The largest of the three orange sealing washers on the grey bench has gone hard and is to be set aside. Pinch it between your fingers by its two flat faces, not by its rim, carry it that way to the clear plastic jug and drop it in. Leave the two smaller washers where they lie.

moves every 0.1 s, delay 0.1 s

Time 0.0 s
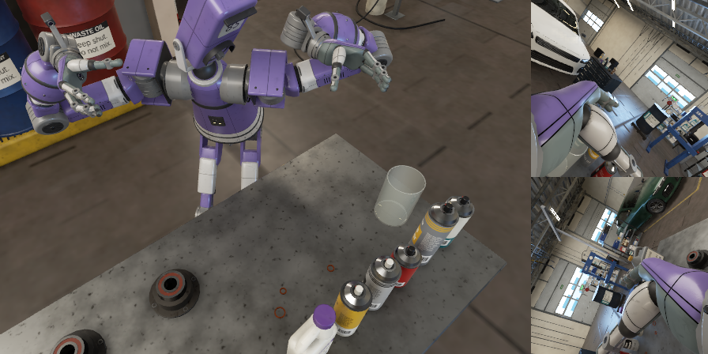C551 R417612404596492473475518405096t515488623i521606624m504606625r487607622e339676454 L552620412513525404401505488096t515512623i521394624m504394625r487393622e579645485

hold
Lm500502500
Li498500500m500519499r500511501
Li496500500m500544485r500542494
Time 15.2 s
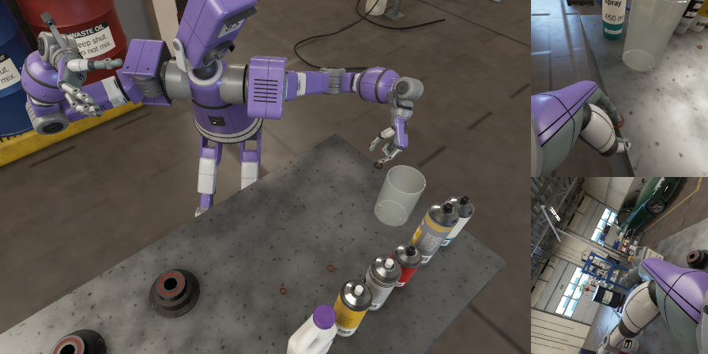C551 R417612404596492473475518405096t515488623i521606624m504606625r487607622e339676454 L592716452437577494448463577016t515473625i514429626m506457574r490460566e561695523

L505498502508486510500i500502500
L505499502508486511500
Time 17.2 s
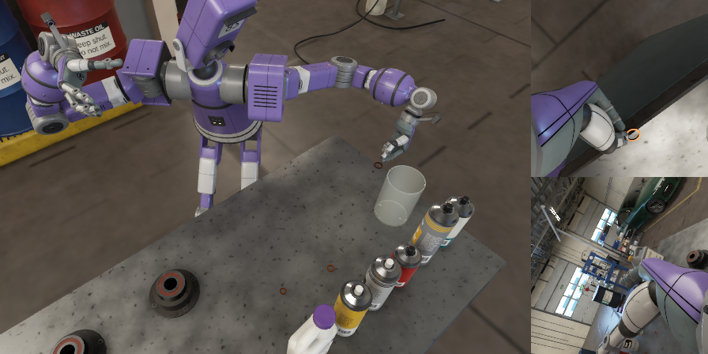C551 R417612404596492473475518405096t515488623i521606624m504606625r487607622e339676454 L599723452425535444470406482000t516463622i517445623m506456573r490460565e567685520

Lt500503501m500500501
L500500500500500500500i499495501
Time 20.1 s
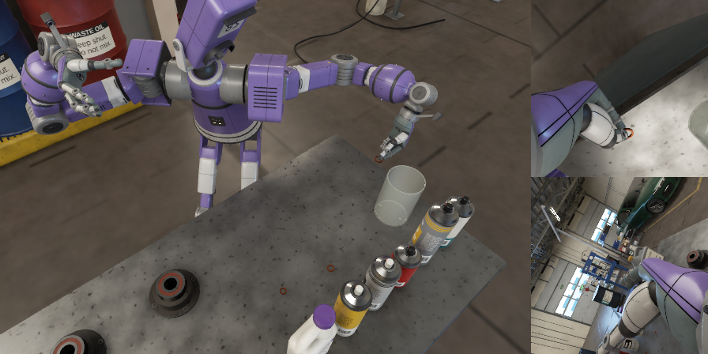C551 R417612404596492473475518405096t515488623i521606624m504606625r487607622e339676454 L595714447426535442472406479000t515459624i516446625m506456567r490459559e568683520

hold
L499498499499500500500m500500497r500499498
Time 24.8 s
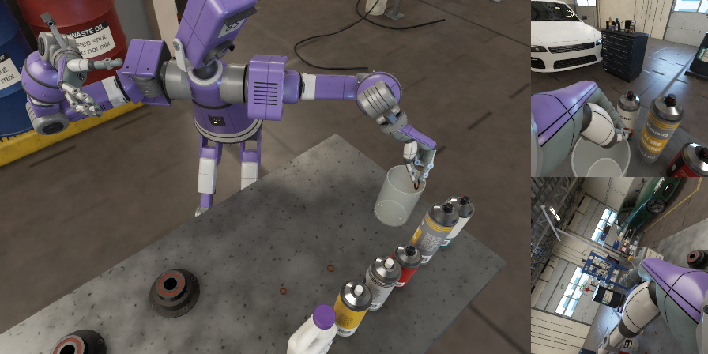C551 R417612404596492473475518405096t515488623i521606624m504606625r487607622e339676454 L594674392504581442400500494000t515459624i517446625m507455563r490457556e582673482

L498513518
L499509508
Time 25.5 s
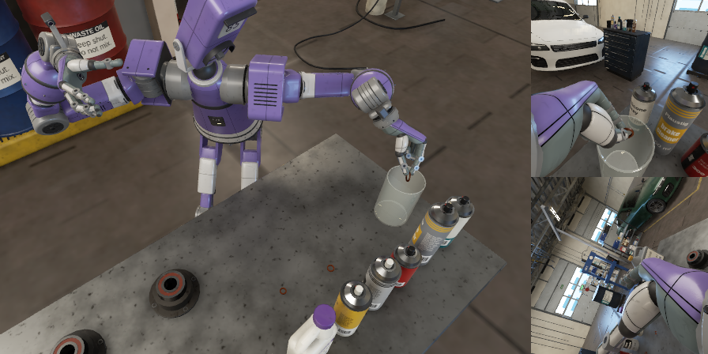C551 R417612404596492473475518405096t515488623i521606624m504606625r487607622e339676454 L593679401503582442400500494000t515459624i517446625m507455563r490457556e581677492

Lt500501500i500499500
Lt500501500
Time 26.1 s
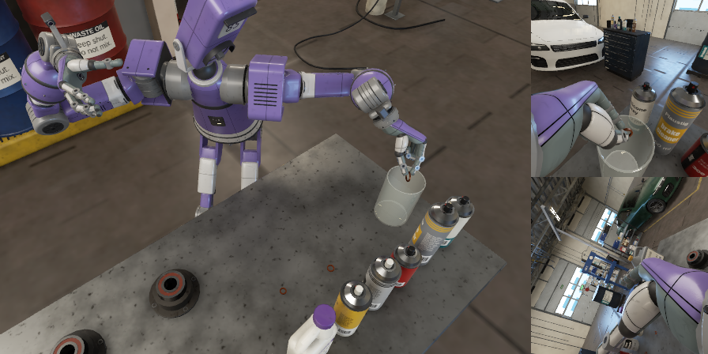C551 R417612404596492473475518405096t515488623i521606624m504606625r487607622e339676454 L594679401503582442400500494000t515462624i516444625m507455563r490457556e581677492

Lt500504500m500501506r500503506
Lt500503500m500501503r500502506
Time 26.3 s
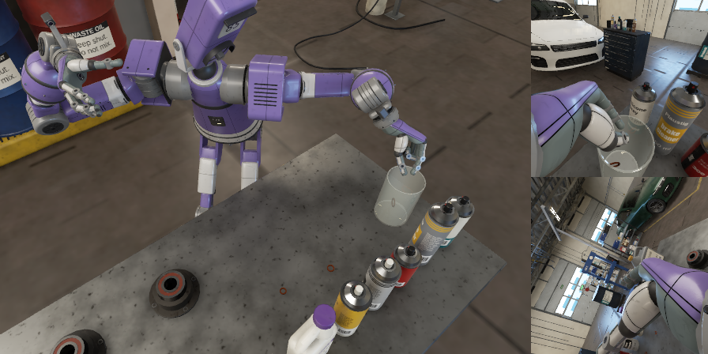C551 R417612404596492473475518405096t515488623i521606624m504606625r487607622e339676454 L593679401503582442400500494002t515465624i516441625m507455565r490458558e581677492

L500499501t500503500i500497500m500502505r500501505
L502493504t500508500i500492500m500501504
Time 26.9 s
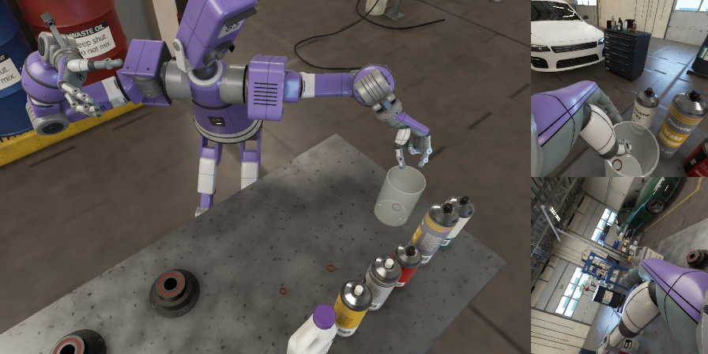C551 R417612404596492473475518405096t515488623i521606624m504606625r487607622e339676454 L595674405503582442400500494023t515479624i515426625m507456574r490460566e581677493

L517484535t500512500e494507518
L517488536e493507521
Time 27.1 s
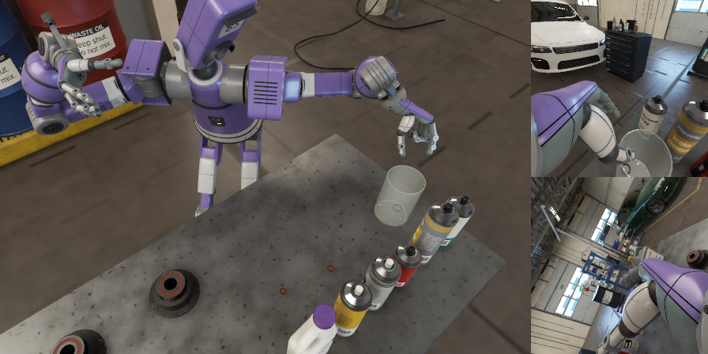C551 R417612404596492473475518405096t515488623i521606624m504606625r487607622e339676454 L599669412503582442400500494040t515491625i515415625m507456574r490460566e580679495

L516490534e492502524
L514492530e492498524
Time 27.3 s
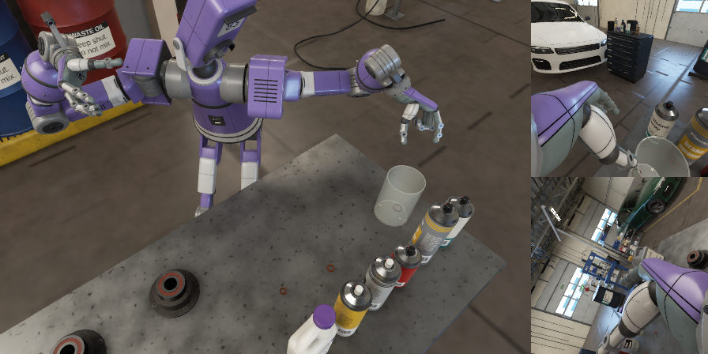C551 R417612404596492473475517405096t515488623i521606624m504606625r487607622e339675454 L602667419503581442400500494049t515497625i515410625m507456574r490460566e578680500

L511494522500500500500
L506497511
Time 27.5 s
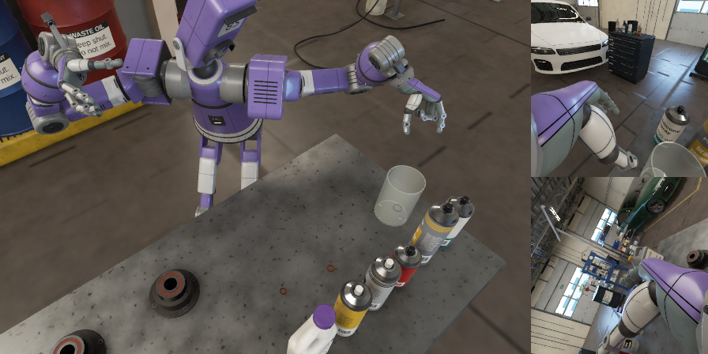C551 R417612404596492473475517405096t515488623i521606624m504606625r487607622e339676454 L606665426503582442400500494050t515497624i515409625m507456574r490460566e576680505

L502499503
hold
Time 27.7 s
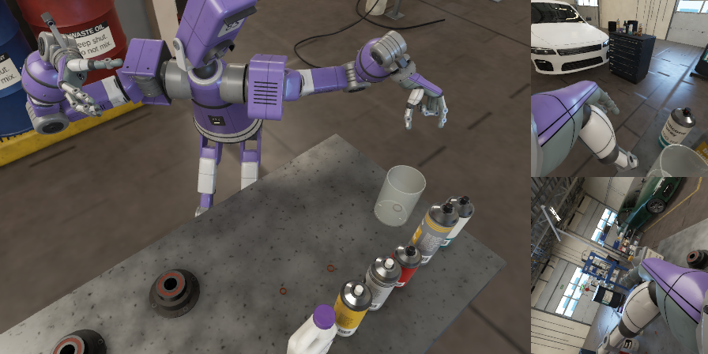C551 R417612404596492473475518405096t515488623i521606624m504606625r487607622e339676454 L607664429503581442400500494050t515497624i515409625m507456574r490460566e576680507

hold
hold
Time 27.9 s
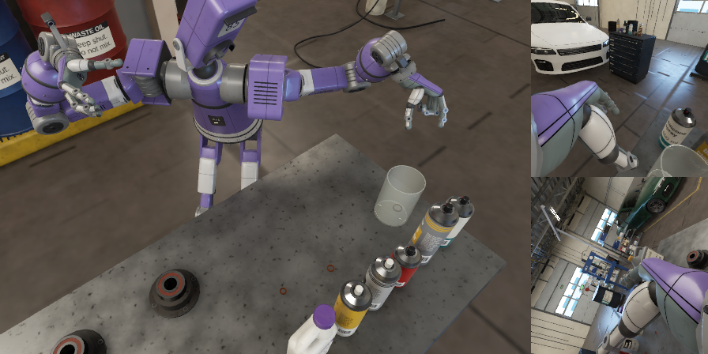C551 R417612404596492473475518405096t515488623i521606624m504606625r487607622e339676454 L607664429503582442400500494050t515497624i515409625m507456574r490460566e576680507

hold
hold
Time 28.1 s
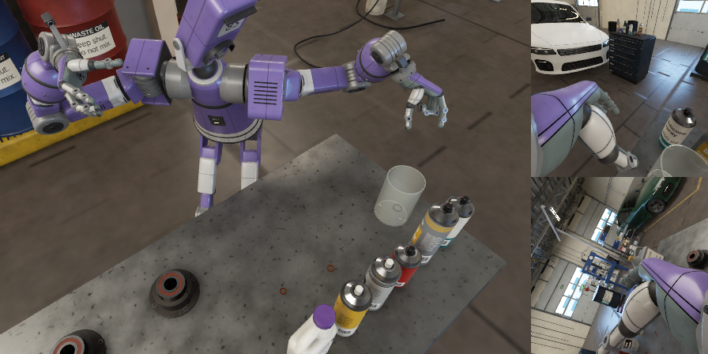C551 R417612404596492473475518405096t515488623i521606624m504606625r487607622e339676454 L607664429503582442400500494050t515497624i515409625m507456574r490460566e576680507

L500500500
hold
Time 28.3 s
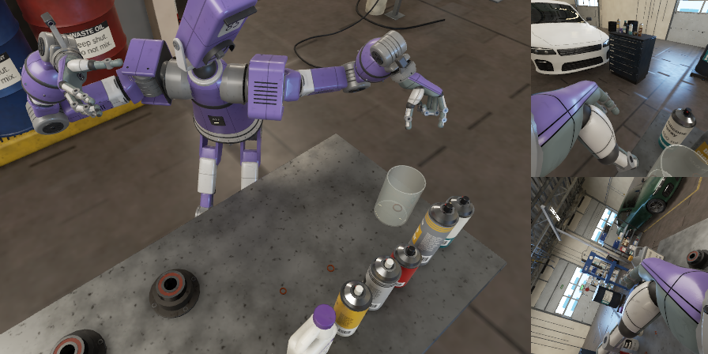C551 R417612404596492473475518405096t515488623i521606624m504606625r487607622e339676454 L607664429503582442400500494050t515497624i515409625m507456574r490460566e576680507

hold
hold
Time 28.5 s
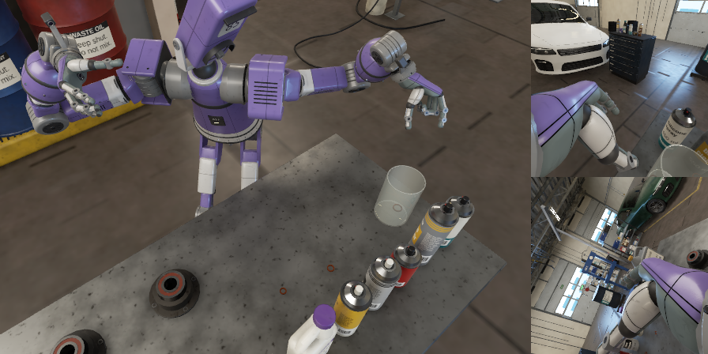C551 R417612404596492473475518405096t515488623i521606624m504606625r487607622e339676454 L607664429503582442400500494050t515497624i515409625m507456574r490460566e576680507

done
